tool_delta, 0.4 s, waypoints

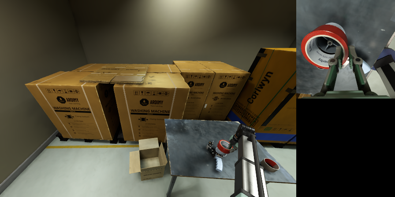R 664 771 453, 0 100 0, 19 0 -98, 12. Base. Camera 885, 0 53 85, 100 0 0

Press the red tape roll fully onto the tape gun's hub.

R499500509500500500488 B500500500
